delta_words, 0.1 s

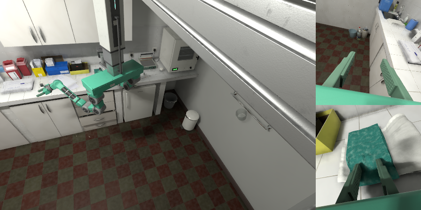R -723 1486 1972, -34 57 75, 91 0 41, 36. L -1117 1240 1209, -86 44 -24, -27 0 96, 63. Base. Camera 1512, 9 72 69, 99 -12 0

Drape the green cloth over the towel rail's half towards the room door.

R away 1 tipaway 0 close 6 L right 0 B500500500
